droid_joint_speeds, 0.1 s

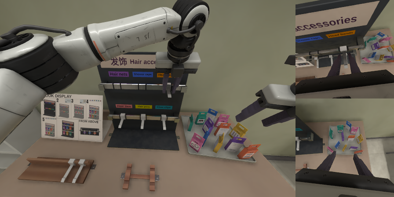R joints 112 78 -86 122 -93 96 -124, 434 -372 321, 40 -10 -91, -23 -97 0, 73. L joints 112 -4 -82 66 -96 95 69, 545 -74 382, 43 0 -90, -1 -100 0, 29. Torso joints 356. Base. Head 2 33. Camera 159 3 585, 84 3 -55, 4 -100 0

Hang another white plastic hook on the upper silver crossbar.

[0.00, 0.00, 0.00, 0.00, 0.00, 0.00, 0.00, 0.43, 0.10, 0.21, 0.11, 0.45, 0.12, 0.17, 0.24, 0.77, -0.001, 0.000, 0.000, 0.00, 0.00, 0.00]
